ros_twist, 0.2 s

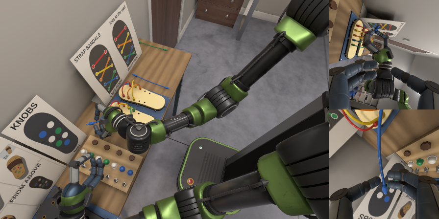R 637 191 973, 75 9 -65, -53 68 -51, 12, tips 0 -15 130, 12 14 131, -12 15 131. L 539 312 1055, 21 -97 -9, 22 -4 97, 26, tips 0 22 129, 12 -21 131, -12 -21 131. Base. Camera 303 363 1586, 16 -46 -87, -93 -37 3

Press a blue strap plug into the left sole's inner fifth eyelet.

right_twist: {linear: {x: 0.000, y: 0.000, z: 0.000}, angular: {x: 0.00, y: 0.00, z: 0.00}}
right_gripper: {position: 0.004}
right_thumb: {thumb_x: 0.000, thumb_y: 0.015, thumb_z: 0.000}
right_index: {index_x: 0.000, index_y: -0.014, index_z: 0.000}
right_middle: {middle_x: 0.000, middle_y: -0.014, middle_z: 0.000}
left_twist: {linear: {x: 0.000, y: 0.000, z: 0.000}, angular: {x: 0.00, y: 0.00, z: 0.00}}
left_gripper: {position: 0.026}
left_thumb: {thumb_x: 0.000, thumb_y: 0.000, thumb_z: 0.000}
left_index: {index_x: 0.000, index_y: 0.000, index_z: 0.000}
left_middle: {middle_x: 0.000, middle_y: 0.000, middle_z: 0.000}
cmd_vel: {linear: {x: 0.000, y: 0.000}, angular: {z: 0.00}}
